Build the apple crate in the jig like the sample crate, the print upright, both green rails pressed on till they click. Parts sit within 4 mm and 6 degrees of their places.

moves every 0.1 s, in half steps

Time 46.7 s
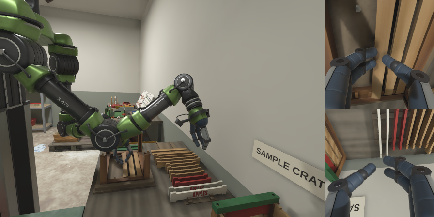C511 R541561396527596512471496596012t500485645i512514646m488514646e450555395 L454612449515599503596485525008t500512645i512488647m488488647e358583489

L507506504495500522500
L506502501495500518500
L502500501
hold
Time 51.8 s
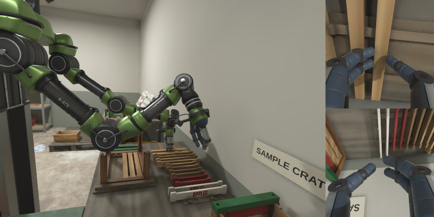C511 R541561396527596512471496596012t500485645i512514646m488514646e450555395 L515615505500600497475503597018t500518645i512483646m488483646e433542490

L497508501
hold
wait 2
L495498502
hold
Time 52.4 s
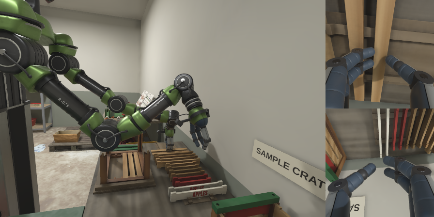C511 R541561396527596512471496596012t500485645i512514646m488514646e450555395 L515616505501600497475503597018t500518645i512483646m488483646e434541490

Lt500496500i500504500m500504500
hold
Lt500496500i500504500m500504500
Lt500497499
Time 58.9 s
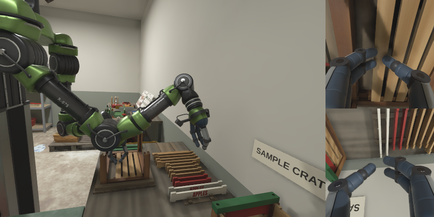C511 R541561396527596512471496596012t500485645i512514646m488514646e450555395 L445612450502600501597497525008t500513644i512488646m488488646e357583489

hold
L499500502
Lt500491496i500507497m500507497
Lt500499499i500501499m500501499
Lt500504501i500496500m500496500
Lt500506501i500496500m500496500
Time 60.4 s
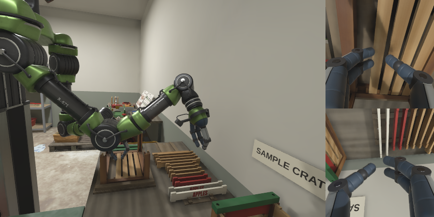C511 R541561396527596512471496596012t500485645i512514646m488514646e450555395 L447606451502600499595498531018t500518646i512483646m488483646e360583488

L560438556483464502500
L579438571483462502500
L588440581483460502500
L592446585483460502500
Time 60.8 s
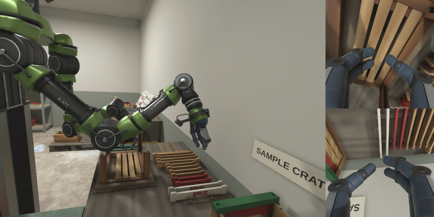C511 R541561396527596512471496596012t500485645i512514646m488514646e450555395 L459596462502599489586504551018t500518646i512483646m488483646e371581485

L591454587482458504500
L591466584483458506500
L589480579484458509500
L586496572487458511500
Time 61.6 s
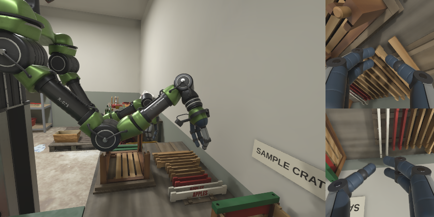C511 R541561396527596512471496596012t500485645i512514646m488514646e450555395 L490593488501596473548523584018t500518646i512483646m488483646e402571489

L575532542502456513500
L570532527508456511500
L564532517513456509500
L558534507518456508500
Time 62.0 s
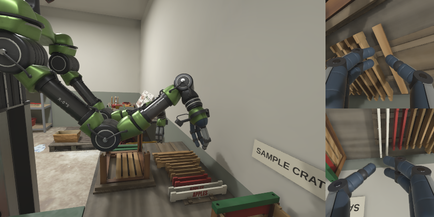C511 R541561396527596512471496596012t500485645i512514646m488514646e450555395 L501598493500597475526524593018t500518646i512483646m488483646e415562490

L554534502519458506500
L548534499520458504500
L543534496519458503500
L531534497519460503500
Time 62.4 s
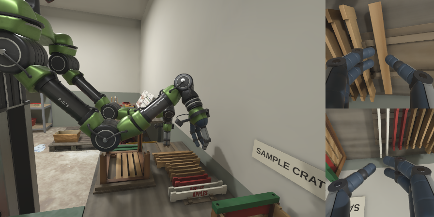C511 R541561396527596512471496596012t500485645i512514646m488514646e450555395 L512605494501599487497513599018t500518646i512483646m488483646e425552487

L520530497517464502500
L508524498513470501500
L501516498510476499500
L497510501
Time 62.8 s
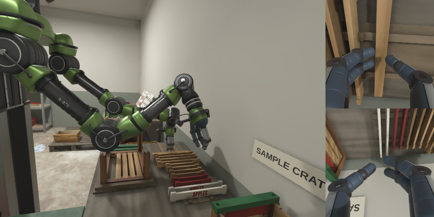C511 R541561396527596512471496596012t500485645i512514646m488514646e450555395 L515610494501600496477504597018t500518646i512483646m488483646e432543485

hold
hold
hold
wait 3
L495496502
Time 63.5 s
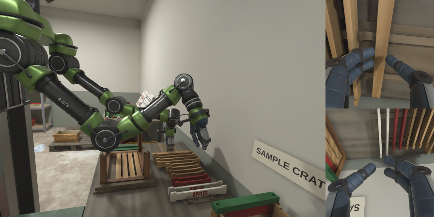C511 R541561396527596512471496596012t500485645i512514646m488514646e450555395 L515611494501600497475503597018t500518646i512483646m488483646e433543485

hold
hold
hold
L495512502502500501500
L495524502501498503500
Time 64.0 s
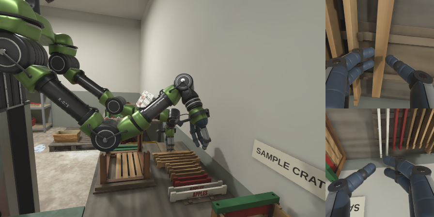C511 R541561396527596512471496596012t500485645i512514646m488514646e450555395 L515611494501600497475503597018t500518646i512483646m488483646e433543485

L495526502
L497518501
hold
hold
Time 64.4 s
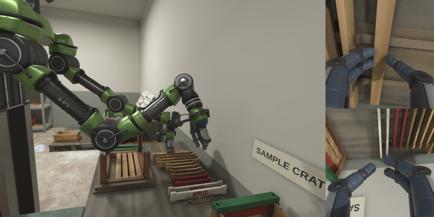C511 R541561396527596512471496596012t500485645i512514646m488514646e450555395 L515616494500600498474502597018t500518646i512483646m488483646e435540484

hold
L495498502
hold
Lt500495499i500504500m500504500
hold
Lt500497500i500504500m500505500
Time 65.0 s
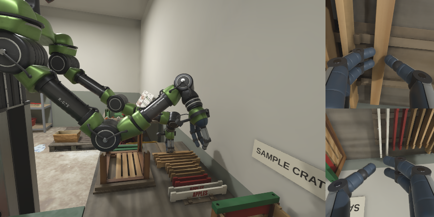C511 R541561396527596512471496596012t500485645i512514646m488514646e450555395 L515615494500600497474502597014t500516645i512485647m488485647e435540484

Lt500497499i500502499m500502499
Lt500493497i500505498m500505498
Lt500492497i500505498m500506498
Li500505498
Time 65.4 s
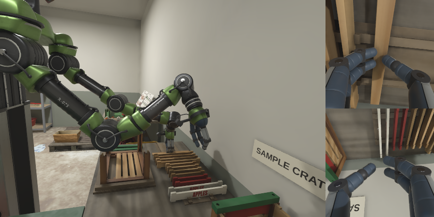C511 R541561396527596512471496596012t500485645i512514646m488514646e450555395 L515615494500600497474502597008t500512644i512487646m488487646e435540484

Lt500493498i500506498m500506498
Lt500492497i500507498m500507498
hold
L495498502t500491496i500508497m500508497
L495484502503502499500
L494466499505502498500t500489495i500509496m500509496
L487444486510506499500
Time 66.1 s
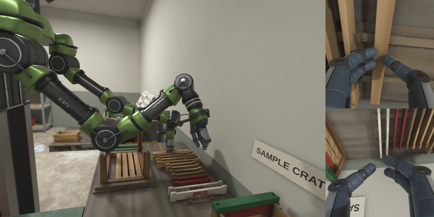C511 R541561396527596512471496596012t500485645i512514646m488514646e450555395 L515612494500600499475501597008t500512644i512487646m488487646e433541484

L472432468514510499500t500487495i500511496m500511496
L455434441517520502500
L442444420518530505500
L435460407518538510500t500486493m500511495
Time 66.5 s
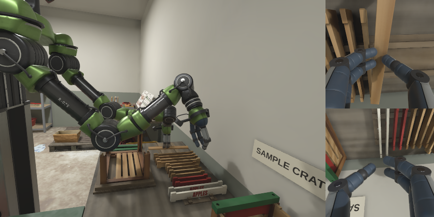C511 R541561396527596512471496596012t500485645i512514646m488514646e450555395 L508602484500600509488491599008t500512645i512487646m488487646e426550478

L431474405515542510500
L428484410513544509500
L424492419511544509500
L417496436507546504500
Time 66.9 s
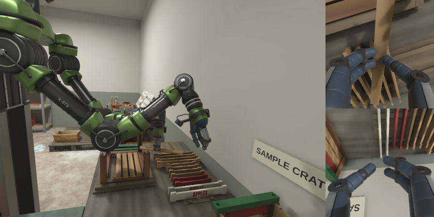C511 R541561396527596512471496596012t500485645i512514646m488514646e450555395 L496599468498598517514483597008t500511644i512487647m488486647e415559470

L410498452502546501500
L405500470496546498500
L401502480495546497500
L401504484495546497500
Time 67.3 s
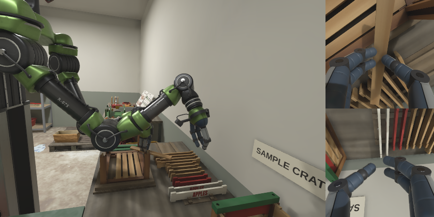C511 R541561396527596512471496596012t500485645i512514646m488514646e450555395 L480599462504599516541484590008t500511644i512487647m488486647e397571471

L402506487496546498500
L404508488496546500500
L406510489497546501500
L408510488498546499500
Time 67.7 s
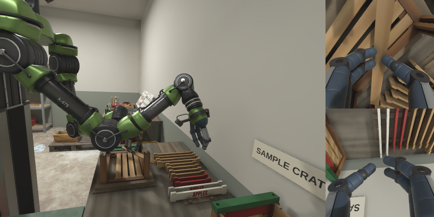C511 R541561396527596512471496596012t500485645i512514646m488514646e450555395 L465601460508599512561485577008t500511644i512487647m488486647e379579478

L412510486500546500500
L416512483500548500500
L419512481500548500500
L423512478500546500500
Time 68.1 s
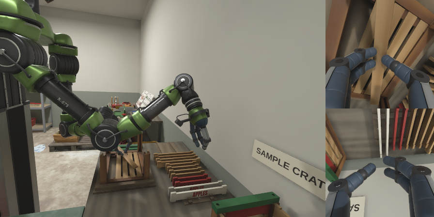C511 R541561396527596512471496596012t500485645i512514646m488514646e450555395 L451603457512599510581485557008t500511644i512487647m488486647e363582485

L428512476502546501500
L437514477502542501500
L447514480502538501500
L460516485500528500500
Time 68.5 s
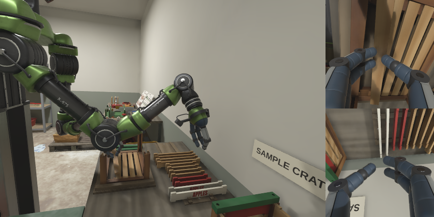C511 R541561396527596512471496596012t500485645i512514646m488514646e450555395 L439605452514599508594484532008t500511644i512487647m488486647e353583493

L471514491499520502500
L484512496499512502500
L492504498
hold
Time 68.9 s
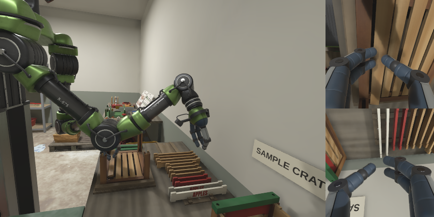C511 R541561396527596512471496596012t500485645i512514646m488514646e450555395 L437607451514599506596485525008t500511644i512487647m488486647e349583496

hold
hold
hold
L499500502
L500500500
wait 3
L497506501502500501500
L498512499
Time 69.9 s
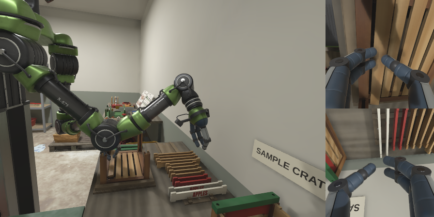C511 R541561396527596512471496596012t500485645i512514646m488514646e450555395 L437607451513599507596485525008t500511644i512487647m488486647e350583495

L498514499502500501500
L498512499502500501500
L498506499
L497502496
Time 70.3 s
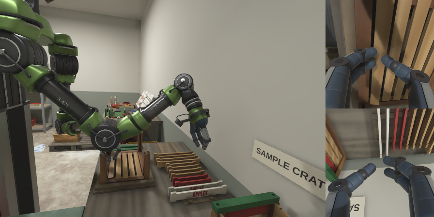C511 R541561396527596512471496596012t500485645i512514646m488514646e450555395 L437610451513599508596486525008t500511644i512487647m488486647e350583495

L497502496498500499500
L498504499496500500500
L497506501494500499500
L497506501
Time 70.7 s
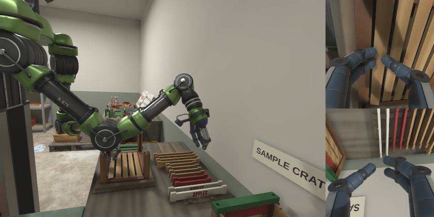C511 R541561396527596512471496596012t500485645i512514646m488514646e450555395 L437611450513599506596486525008t500511644i512487647m488486647e349583496

L495504502
hold
L497502501499500506500
L502504501497500514500
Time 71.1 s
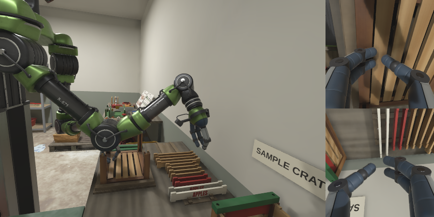C511 R541561396527596512471496596012t500485645i512514646m488514646e450555395 L436611451512599505596487525008t500512644i512487647m488487646e349582496

L504504502495500522500
L505506503494500524500
hold
L501500503498500508500
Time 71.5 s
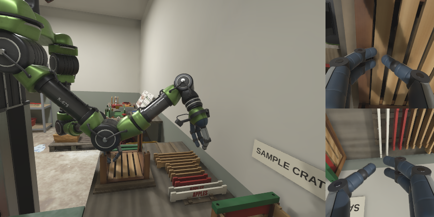C511 R541561396527596512471496596012t500485645i512514646m488514646e450555395 L437612451500600501597500525008t500512644i512487647m488487646e352583493

L497498501
hold
hold
R498508515 Lt500487494
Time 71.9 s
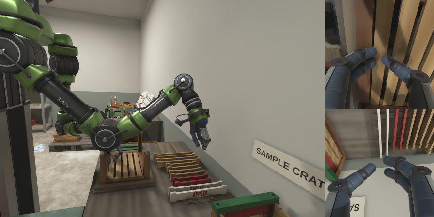C511 R541561396527596512471496596012t500485645i512514646m488514646e450555395 L437612451499600501597501525008t500512644i512487647m488487646e353583492

R499518531 Lt500491496i500508496m500508496
R499534556 Lt500500499i500502499m500502499
R500544575499502502500 L497496501t500505501i500497500m500497500
R501554594501502503500 L497484501t500506501i500496500
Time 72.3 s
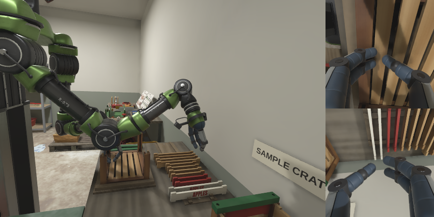C511 R541567406526596511472496596012t500485645i512514646m488514646e448556398 L437612451499600501597501525010t500514644i512486646m488486646e353583492

R502560604 L497468501498502499500t500506502m500496501
R501564610 L502446505492506498500t500503501
R498566611 L506428515488510498500
R498566611502502501500 L516410534484512496500
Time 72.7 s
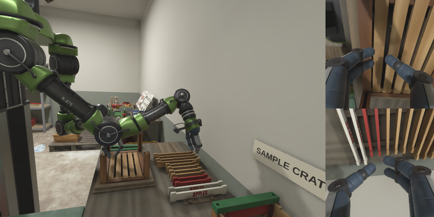C511 R541578425526596511472496596012t500485645i512514646m488514646e446555406 L438603452500600497598501522017t500518646i512483646m488483647e354583492

R496568610 L524398552481514494500
R496568610501500503500 L532394566480514491500
R496568610 L537392573480514491500
R495566609 L537394578480514491500
